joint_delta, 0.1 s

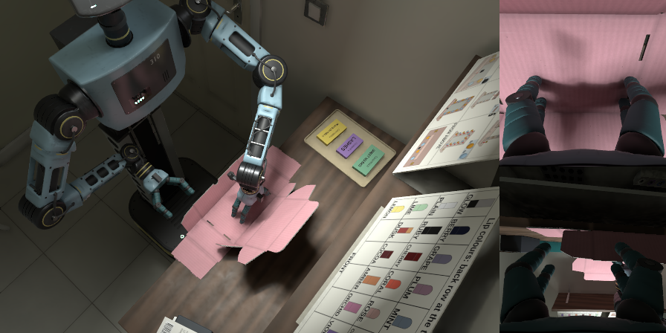R joints 8 48 -96 122 -61 -84 11, 277 -131 904, 89 3 -45, -7 100 -6, 89, tips 19 -53 132, 19 53 131, -19 53 131, -19 -53 131. L joints 66 15 -103 76 71 -66 -22, 445 36 854, 0 0 -100, -1 100 0, 112, tips 19 66 131, 19 -66 131, -19 -66 131, -19 66 131. Torso joints 830. Base. Camera 804 -363 2151, -31 34 -89, 76 65 -1

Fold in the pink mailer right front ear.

R501501501500503501499501t500501500i500500500m500500500r500500500 L494496496490497505495489t500498501i500506503m500505501r500494502 B500500500
